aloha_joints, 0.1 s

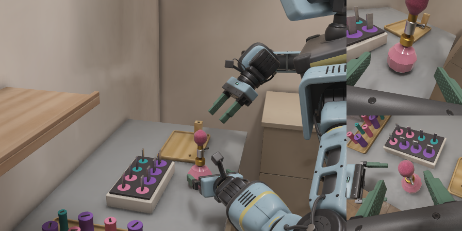R joints 103 16 -78 130 -133 84 66, 392 79 237, 51 50 -69, 70 -72 -1, 65. L joints 9 69 -27 132 -96 4 -37, 378 187 85, 59 -76 -27, -79 -61 0, 110. Torso joints 446. Base. Camera 83 1128 660, 37 -85 -37, -92 -40 0
[0.164, 1.204, -0.469, 2.306, -1.679, 0.075, -0.650, 1.00, 1.791, 0.274, -1.368, 2.267, -2.330, 1.468, 1.159, 0.59, 0.446, 0.000, 0.000, 0.000]

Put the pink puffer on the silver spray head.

done
